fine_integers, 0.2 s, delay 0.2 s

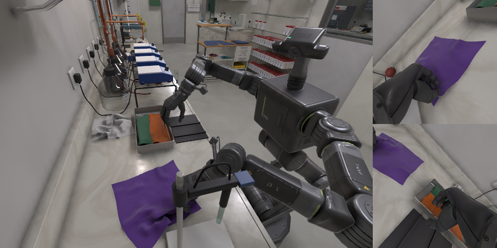R 542 -87 98, 0 0 -100, 98 21 0, 39, tips 14 20 124, 21 74 125, 4 74 126, -13 74 122, -27 77 109. L 568 244 15, 0 0 -100, -99 15 0, 6, tips 15 -36 124, 21 -58 125, 4 -56 125, -12 -52 122, -28 -54 109. Base. Camera 675 561 547, -23 -79 -57, -96 26 2
54245,-8711,9780,-19726,-24437,41,3935,1441,1985,12423,2134,7419,12516,410,7420,12554,-1278,7436,12192,-2719,7715,10926,56837,24357,1502,20508,-23788,50,558,1506,-3648,12357,2096,-5766,12526,435,-5647,12519,-1234,-5233,12174,-2762,-5423,10931,0,0,0

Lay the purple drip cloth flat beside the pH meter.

55029,-6558,9546,-19214,-24829,70,3479,1457,2186,12423,2134,7219,12516,410,7220,12554,-1278,7236,12192,-2719,7415,10926,56715,24870,3089,20467,-23785,14,993,1505,-3343,12458,2096,-6068,12527,434,-6061,12534,-1234,-6133,12175,-2762,-6023,10932,-5,-3,1
